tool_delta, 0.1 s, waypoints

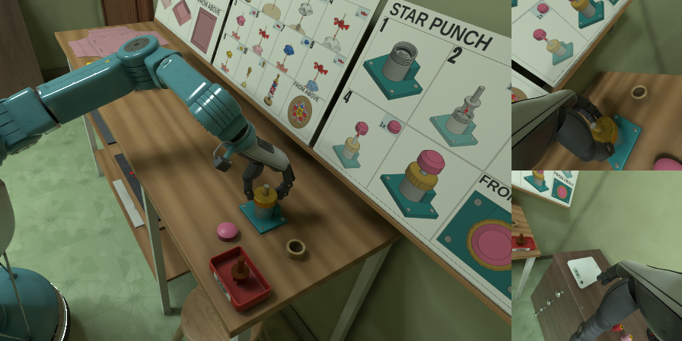R -282 308 178, 0 100 0, 84 0 -54, 96, tips 15 -12 123, 21 106 124, 4 106 125. L 62 514 545, 0 100 0, -98 0 -22, 45, tips 16 -15 124, 23 -75 125, 6 -74 125. Base. Camera 581, 5 64 77, 100 -8 0

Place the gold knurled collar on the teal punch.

R500500500 L500500500500500499501t501501500i500498500m500499500 B500500500
